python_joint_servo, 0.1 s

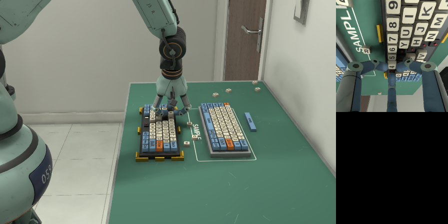R joints -25 38 109 32 26 -154, 422 275 43, -1 28 -96, -87 47 15, 19, tips 0 -18 132, 15 9 132, -14 8 131. Torso joints 318. Base. Camera 379 -752 540, 3 90 -43, 100 -4 0
arm.servo_j([-0.439, 0.665, 1.905, 0.556, 0.451, -2.693])
arm.gripper.move(0.019)
arm.move_thumb(0.000, -0.018, 0.132)
arm.move_index(0.015, 0.009, 0.132)
arm.move_middle(-0.014, 0.008, 0.131)
torso.move(0.318)
base.move(0.000, 0.000, 0.000)

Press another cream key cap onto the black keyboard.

arm.servo_j([-0.440, 0.667, 1.906, 0.561, 0.447, -2.699])
arm.gripper.move(0.017)
arm.move_thumb(0.000, -0.017, 0.132)
arm.move_index(0.014, 0.008, 0.132)
